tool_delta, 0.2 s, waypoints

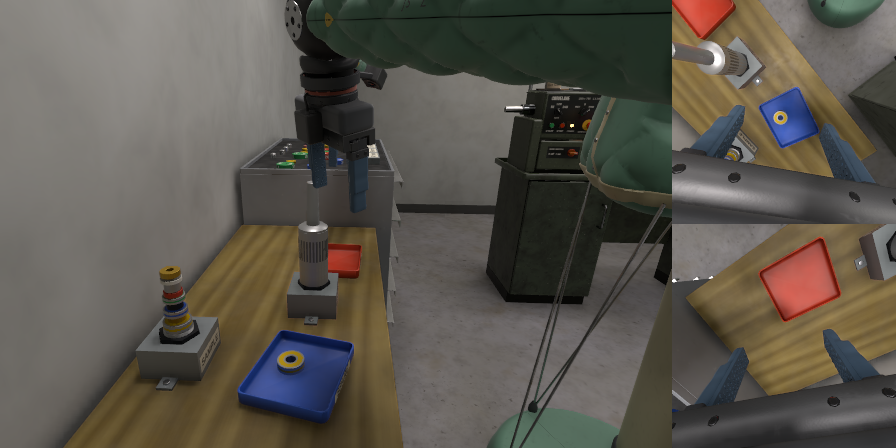R -22 185 916, 0 100 0, -34 0 -94, 84. L 3 138 517, 7 98 19, 55 12 -83, 84. Camera 414, 0 34 94, 100 -1 0

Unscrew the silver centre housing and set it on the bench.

R500500500500500500500 L504487505500501515500
